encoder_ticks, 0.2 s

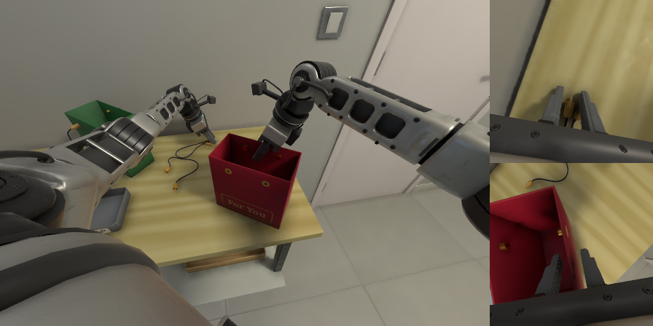R joints 85 -14 -83 55 -86 74 -31, 443 215 158, -6 40 -91, 99 15 0, 30. L joints 53 43 -23 33 -113 77 -68, 561 497 15, 32 -27 -91, -65 -76 0, 26. Torso joints 416. Base. Head 33 44. Camera 109 45 474, 61 40 -69, 55 -84 0
3020,1884,1108,2673,1064,2887,1694,30,2654,2541,1787,2429,757,2927,1275,26,416,0,0,2048,2425,2543

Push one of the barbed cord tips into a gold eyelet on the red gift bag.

3021,1883,1108,2672,1065,2888,1694,30,2636,2556,1794,2445,767,2932,1272,26,416,0,0,2048,2424,2542
